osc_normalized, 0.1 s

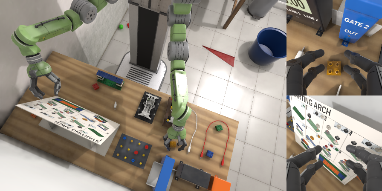R 643 -232 255, 55 42 -72, 60 -80 0, 50, tips 18 -33 147, 18 33 147, -18 33 147, -18 -33 147. L 623 419 35, 51 20 -84, 36 -93 0, 40, tips 18 28 147, 18 -29 146, -18 -29 147, -18 29 147. Base. Camera 784 248 1088, -33 -8 -94, -36 93 5

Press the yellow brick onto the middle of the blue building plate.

[0.000, 0.000, 0.000, 0.000, 0.000, 0.000, 0.21, 0.000, 0.000, 0.000, 0.000, 0.000, 0.000, 0.000, 0.000, 0.000, 0.000, 0.000, 0.000, -0.002, 0.002, -0.011, 0.000, 0.000, 0.000, 0.61, 0.000, -0.017, 0.000, 0.000, 0.014, 0.000, 0.000, 0.014, 0.000, 0.000, -0.014, 0.000, 0.000, 0.000, 0.000]
